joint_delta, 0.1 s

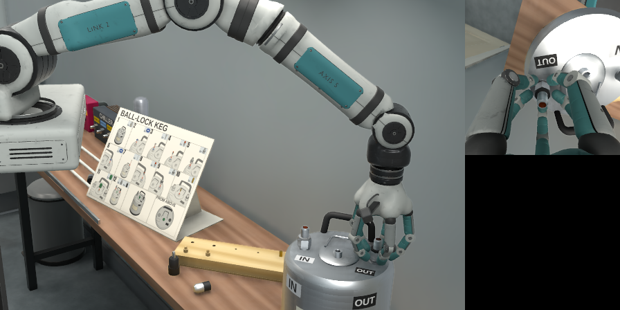R joints 17 64 63 0 53 -103, 715 -200 258, 0 0 -100, 7 100 0, 34, tips 0 -25 146, 24 -8 146, 15 20 146, -14 20 146, -24 -8 147. Torso joints 872. Base. Camera 252 -1190 859, 17 92 -36, 99 -17 2

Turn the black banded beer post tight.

R500501499500501245501t500501500i500500500m500500500r500500500l500500499
